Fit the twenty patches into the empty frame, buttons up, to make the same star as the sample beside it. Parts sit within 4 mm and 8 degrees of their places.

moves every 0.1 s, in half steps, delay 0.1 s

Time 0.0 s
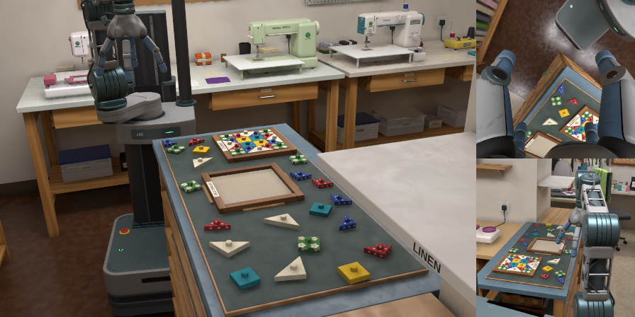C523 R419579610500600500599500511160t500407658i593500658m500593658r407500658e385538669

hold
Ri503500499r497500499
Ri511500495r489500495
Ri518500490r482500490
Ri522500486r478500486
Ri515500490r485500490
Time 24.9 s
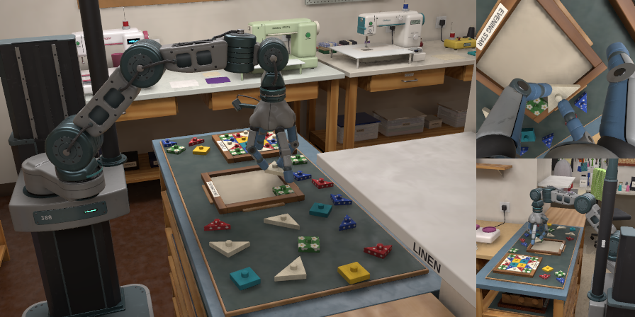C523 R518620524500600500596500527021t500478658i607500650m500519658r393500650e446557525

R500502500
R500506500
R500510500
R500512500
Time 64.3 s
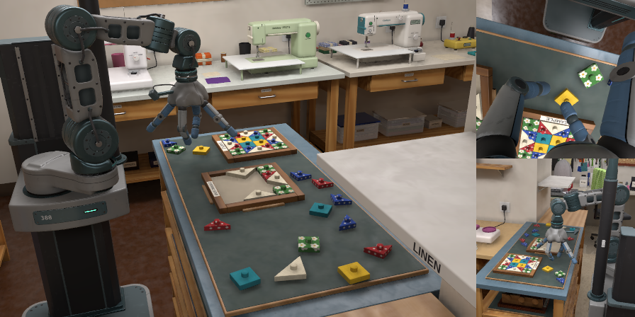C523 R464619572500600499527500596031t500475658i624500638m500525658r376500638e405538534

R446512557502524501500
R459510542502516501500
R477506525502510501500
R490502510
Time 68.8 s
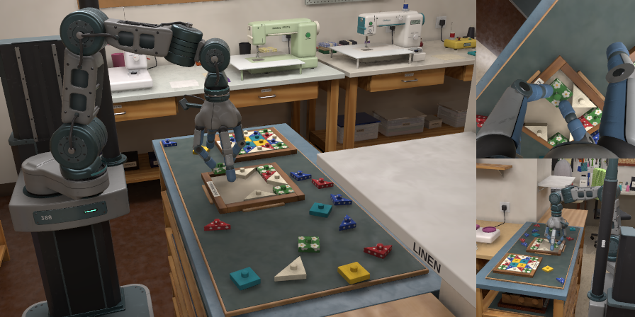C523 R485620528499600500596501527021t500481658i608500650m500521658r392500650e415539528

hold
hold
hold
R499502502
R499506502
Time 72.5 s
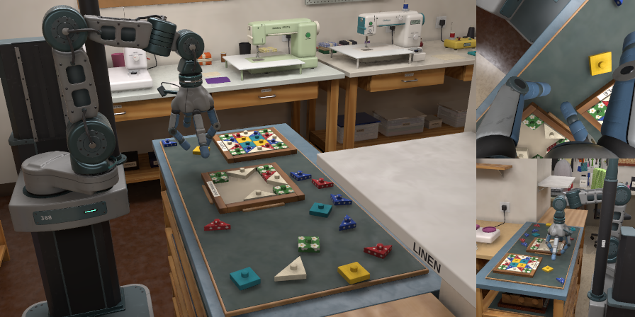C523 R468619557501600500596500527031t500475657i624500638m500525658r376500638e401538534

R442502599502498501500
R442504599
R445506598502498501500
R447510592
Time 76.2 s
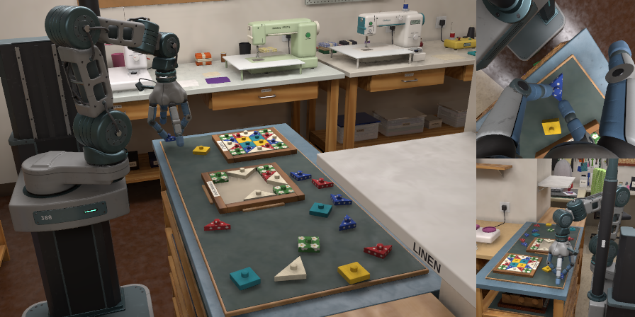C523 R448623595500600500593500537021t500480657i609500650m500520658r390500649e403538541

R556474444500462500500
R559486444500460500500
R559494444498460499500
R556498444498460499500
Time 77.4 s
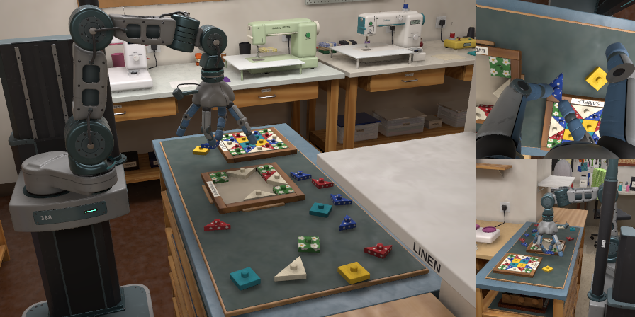C523 R483617560500600500533500594021t500480657i607500651m500519658r392500651e416539537

R558500446500460500500
R557502443501460498500
R558504446500460497500
R555506446498462499500
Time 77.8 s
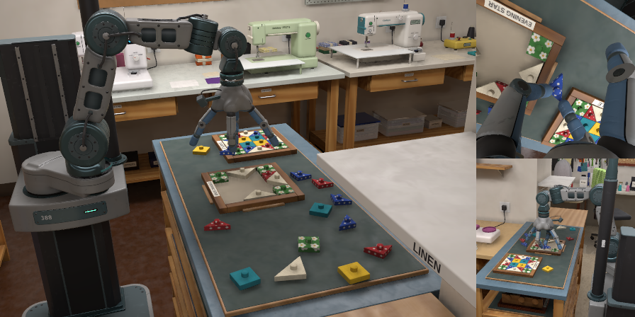C523 R495617548499600500504500600021t500480657i607500651m500519658r392500651e426542535

R551510451498464499500
R543510459501470498500
R530508470501478498500
R517504483498488499500
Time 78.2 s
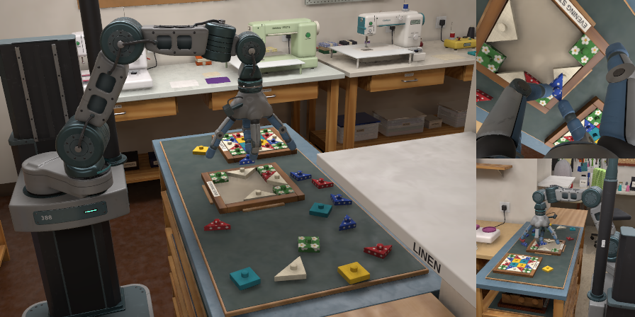C523 R506619538499600500479500598021t500480657i607500651m500519658r392500651e435546532

R506502495
R500500500
hold
hold
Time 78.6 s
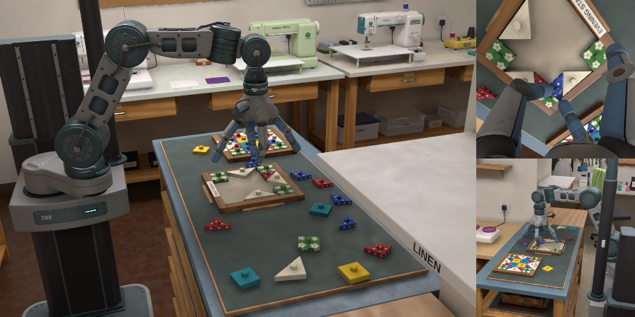C523 R508619536500600500473500596021t500480657i607500651m500519657r392500651e437547532

hold
hold
R499500502
R500500503
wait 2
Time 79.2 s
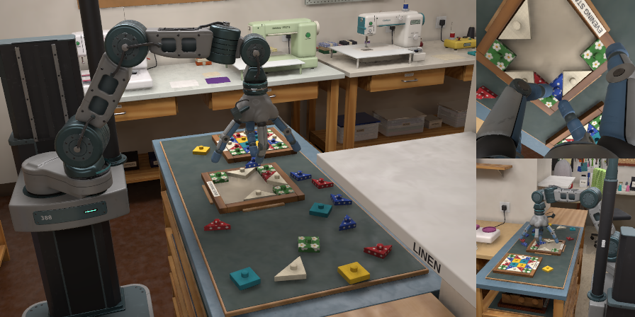C523 R508620536500600500474500596021t500480657i607500651m500519657r392500651e437547532

hold
R498502499
R500506497500498500500
R500510497
R501512498
R501512498
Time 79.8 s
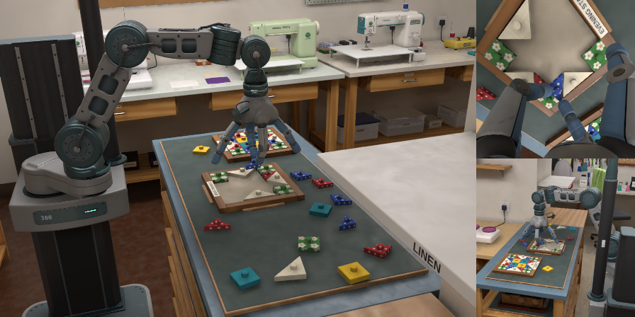C523 R508621536500600500473500596021t500480657i607500651m500519657r392500651e437547532

R501510498
R498510499
R498512499
R500512500
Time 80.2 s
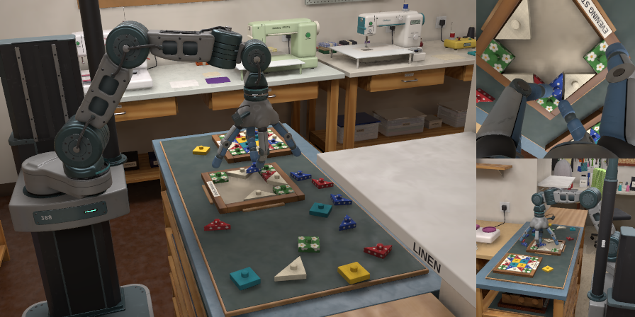C523 R509623535500600500473500596021t500480657i607500651m500519657r392500651e437548532

R500512500
R500510503
R499508504
R500504510
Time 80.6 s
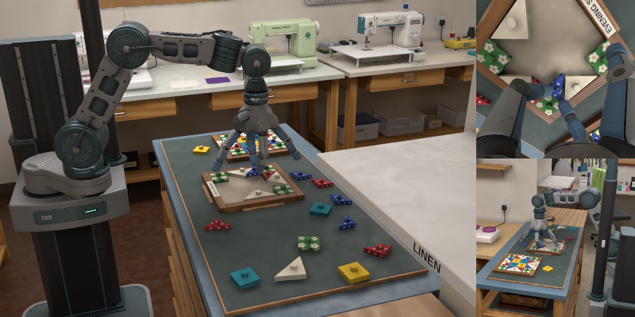C523 R508626535500600500473500596021t500480657i607500651m500519657r392500651e438548532

R500502513
R500502513
R500504510
hold
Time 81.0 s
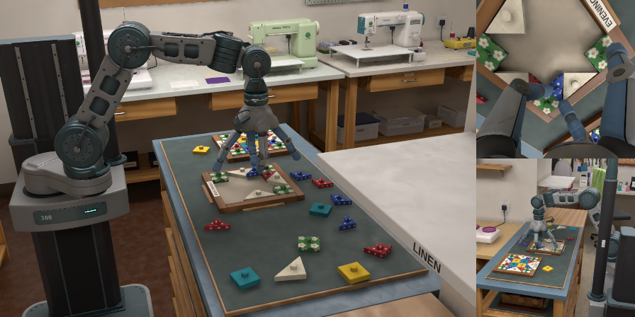C523 R509627538500600500473500596021t500480657i607500651m500519657r392500651e438548533

R500502503
hold
hold
R500500500
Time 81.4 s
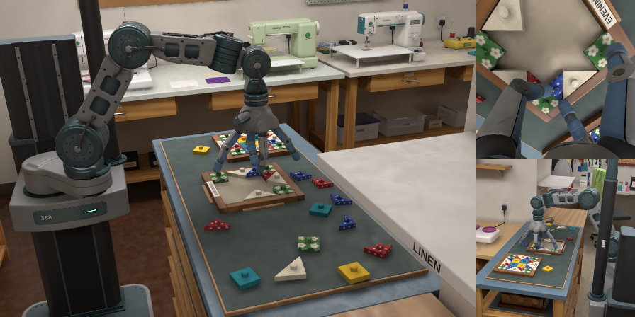C523 R509627538500600500473500596021t500479657i607500651m500519657r392500651e438548533

Ri503500499m500495498r498500499
Rt500501499i509500494m500498499r491500494
Rt500499500i515500489m500502500r487500490
Ri513500490r488500491
Ri510500492m500503500r491500492
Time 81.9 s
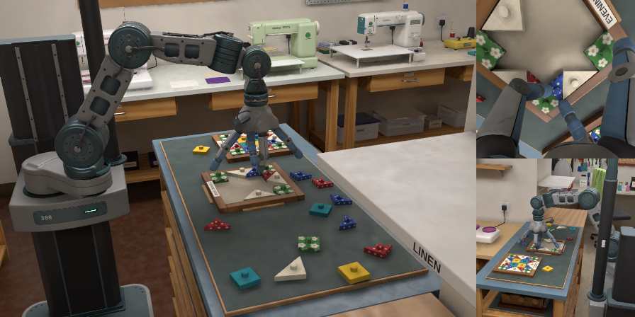C523 R509627538500600500473500596022t500479657i617500644m500520657r383500644e438548533

R498498499
R498494499m500501500
R498486499
R507478498500498500500
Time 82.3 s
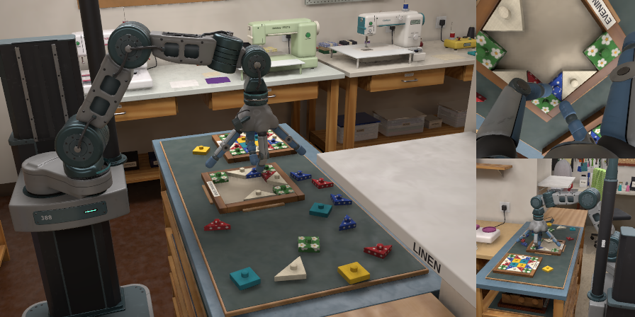C523 R508626538500600500473500596024t500479657i624500638m500522657r376500639e438548533

R521472495500496500500
R542474491500492500500t500496500m500503500
R566478484500490500500
R579488481500488500500
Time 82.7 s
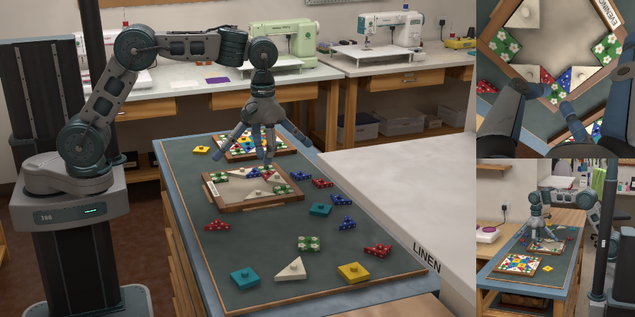C523 R513621537500600500470500595026t500478657i624500638m500522657r376500638e441550533

R580502482500488500500
R566510484500490500500
R548512488501492498500e549552501
R528508493e525532496
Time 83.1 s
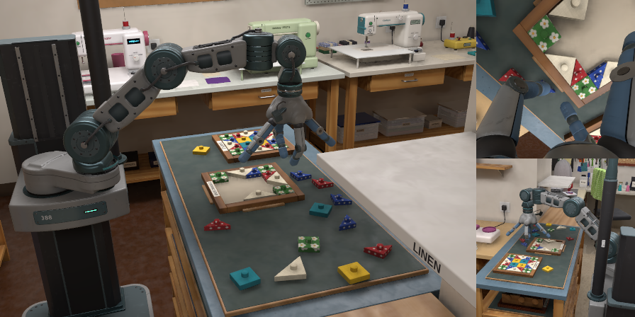C523 R528621534499600500462500593031t500475657i624500638m500525657r376500638e457562535

Re511510496
R503500500
hold
R500500500500500500500
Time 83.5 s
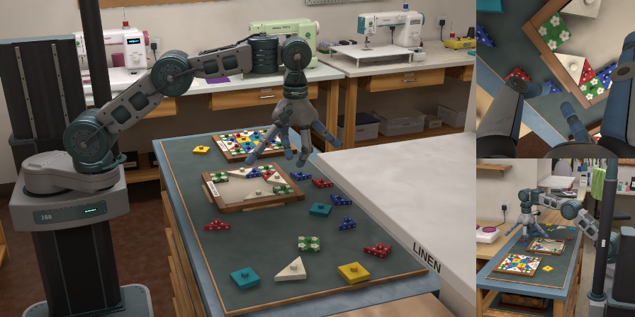C523 R532622533500600500460500592031t500475657i624500638m500525657r376500638e460566535

hold
R500502500
R500510500
R500520497e498494503
R498524499e496492505
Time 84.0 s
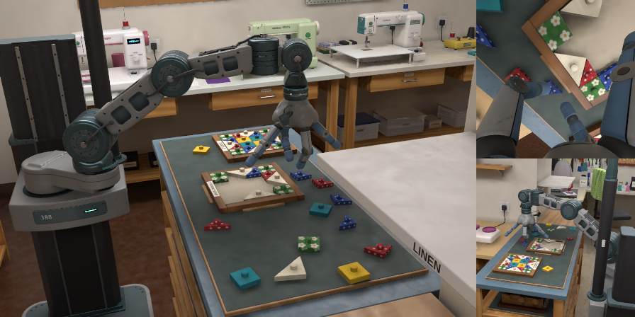C523 R532623533500600500460500592031t500475657i624500638m500525657r376500638e461566535

R500524500e498494503
R500520500
R500514500
R500510500
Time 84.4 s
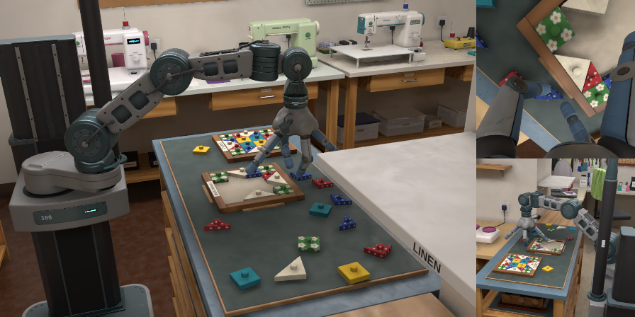C523 R532628533500600500460500592031t500475657i624500638m500525657r376500638e460565535

R498508499t500504500m500495500
hold
R500502500t500504500
R500502500t500504500m500495500
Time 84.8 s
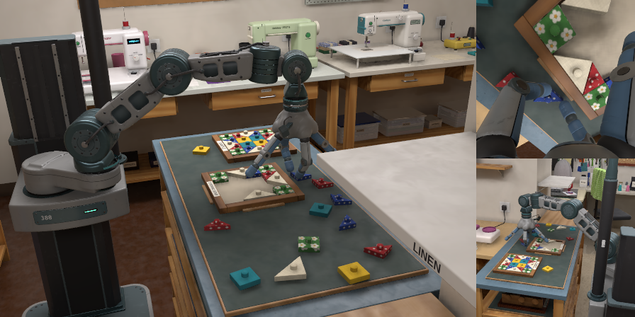C523 R532629532500600500460500592025t500478657i624500638m500522657r376500638e460565535

R500502500t500504500m500495500
Rt500504500m500498500
Rt500502499i499500500m500496498
Rt500504497i496500503m500493496r503500503
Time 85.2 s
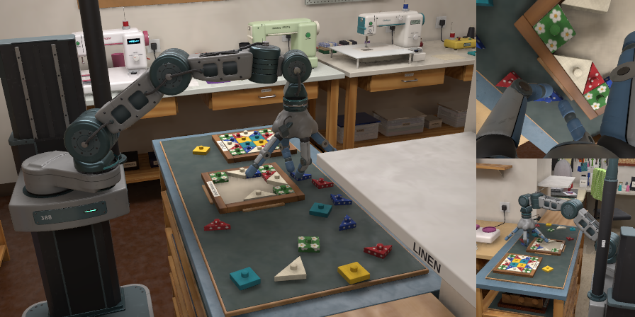C523 R532629533500600500460500592021t500480658i624500638m500520658r376500638e460565535

R500504500t500503498i493500506r506500505
Ri494500505r507500506
R500498500i494500505r506500505
R500490500i493500505r507500505
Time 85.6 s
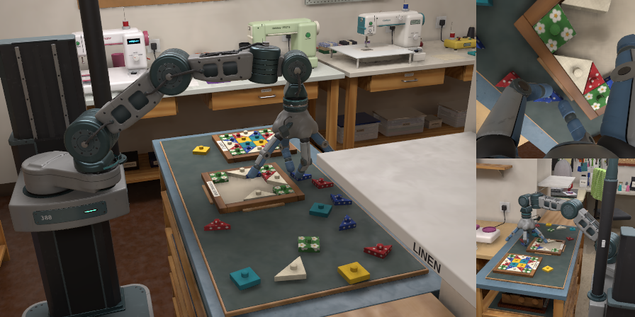C523 R532629533500600500460500592021t500480657i619500643m500520657r381500643e460565535

R494478495i493500505
R482466487500504500500i493500505r504500503
R466458472500508500500i494500504r505500503
R448454459500510500500
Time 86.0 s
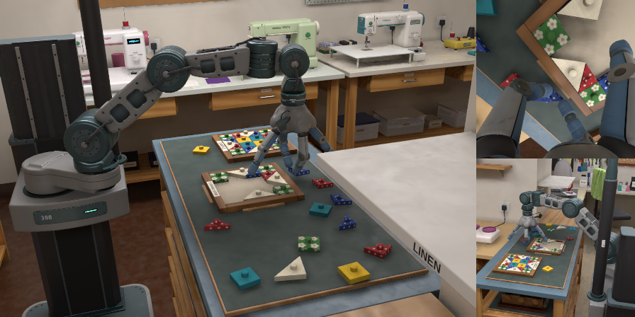C523 R530624531500600500462500593021t500480657i610500649m500519657r388500648e459563535

R438464452500512500500
R437482451500514500500r502500501
R447498461502512501500
R461504471502508501500
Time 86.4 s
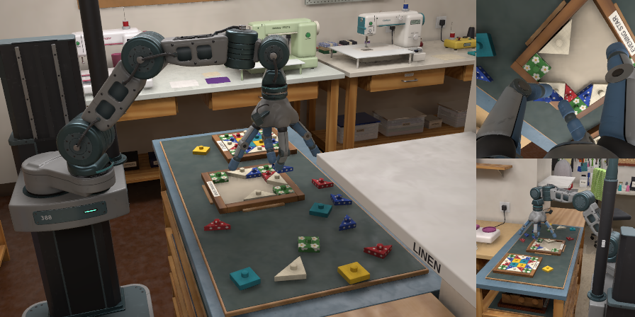C523 R519619522501600500470500595021t500480657i607500651m500519657r392500650e447554529

R477506483499504502500
hold
hold
hold
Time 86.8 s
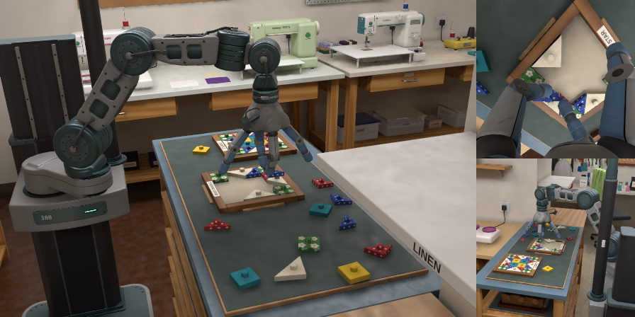C523 R514620518500600500473500596021t500480657i607500651m500519657r393500650e442551526

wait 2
R498504499
R498508499
R498512499
R499512502
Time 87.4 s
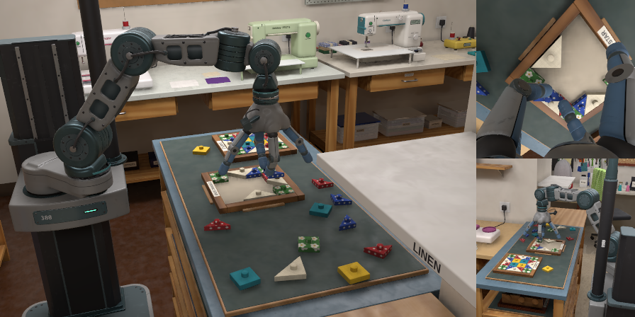C523 R513620518500600500473500596021t500480657i607500651m500519657r393500650e442551526

R499512502
R500512500
R500512500
R500510500
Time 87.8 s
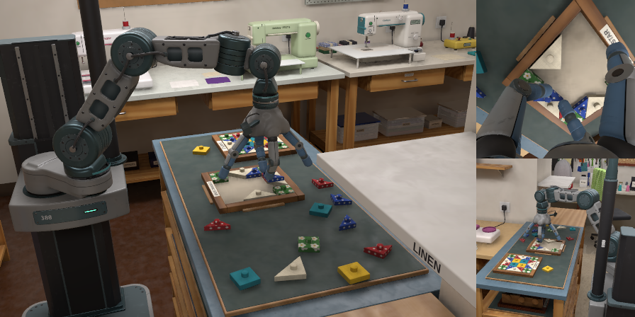C523 R513623518500600500473500596021t500480657i607500651m500519657r393500650e442551526

R498510499
R498512499
R503510500
R508506499
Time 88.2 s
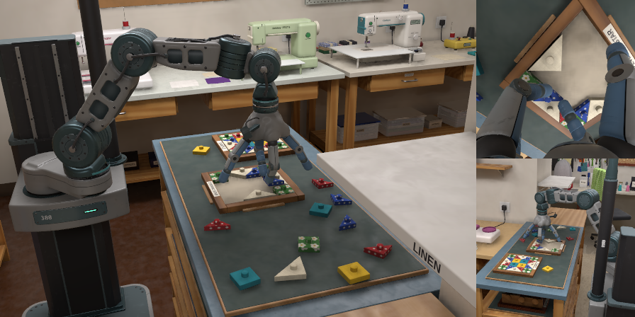C523 R513625518500600500473500596021t500480657i607500651m500519657r393500650e442551526

R511504498
R511504498
R510502497
R504502498
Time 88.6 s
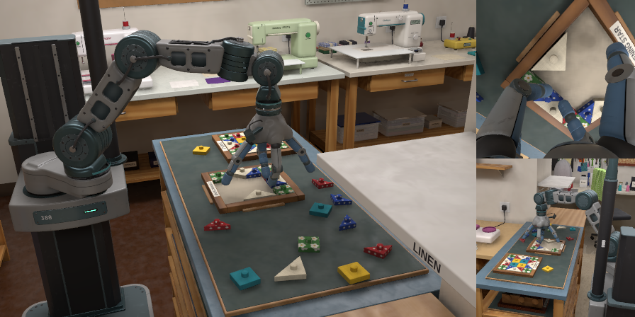C523 R515627518500600500473500596021t500480657i607500651m500519657r393500650e444553526

R501502498i501500500m500494497
Rt500502499i506500496m500497499r494500496
Rt500499500i513500490m500501500r487500491
Rt500497500i513500490m500503500r484500488
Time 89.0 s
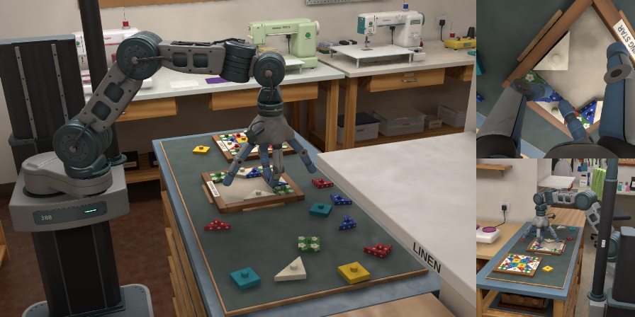C523 R516627518500600500473500596021t500480657i609500650m500520657r392500650e445553526

Ri511500491m500503500r489500492
Rr494500495
hold
hold
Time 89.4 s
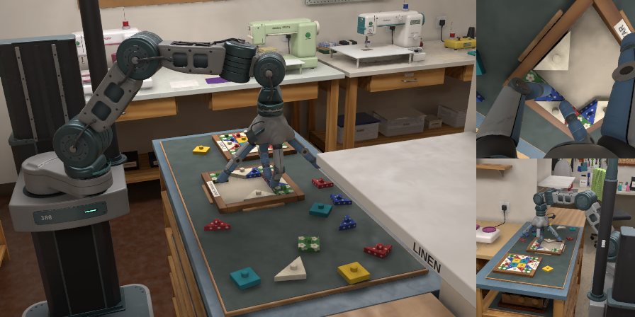C523 R516627518500600500473500596026t500477657i622500639m500522657r377500639e445553526

R500492500
R498482499500502500500
R493474492500506500500
R484470481500512500500t500498500m500502500
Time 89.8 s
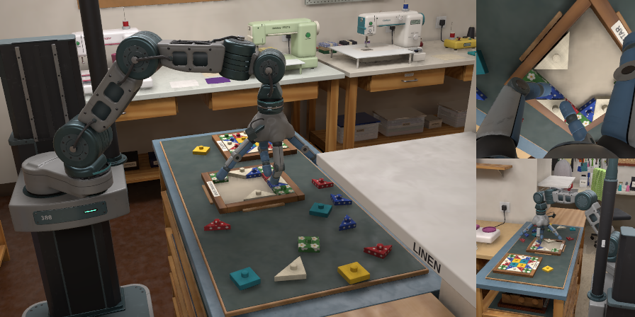C523 R516625517500600500474500597027t500477657i623500638m500523658r376500638e445553526

R472472467500522500500
R462478454500530500500
R458484449500536500500
R456490445500536500500
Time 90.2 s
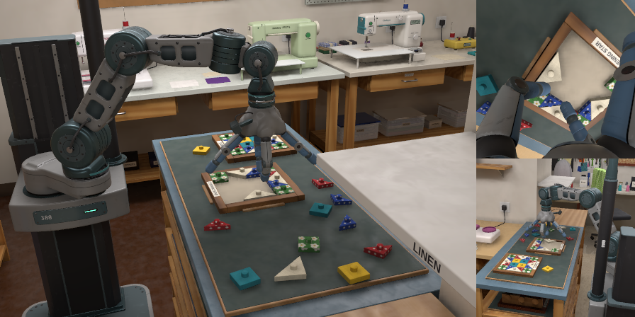C523 R510619510500600499491501600030t500475657i623500638m500525658r376500638e440550523

R456496445502536501500
R456498445502538501500
R456500445500538500500
R455500447500536500500
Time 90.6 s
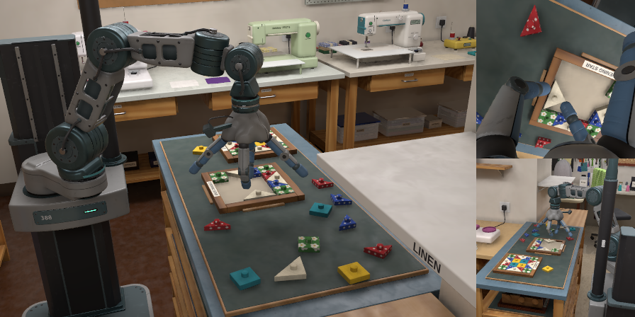C523 R501619498500600500518500598031t500475657i623500638m500525658r376500638e432547518

R455500447500536500500
R456500445500536500500
R456502445499538502500
R456504445499536502500
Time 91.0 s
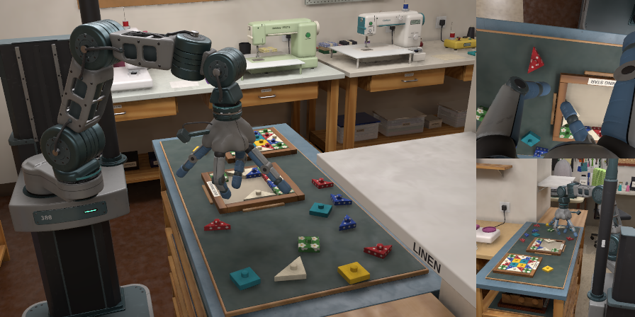C523 R491619487501600500544500590031t500475657i623500638m500525658r376500638e425544514

R458510449500534500500
R462512454500532500500
R471512466500524500500
R482508477500514500500
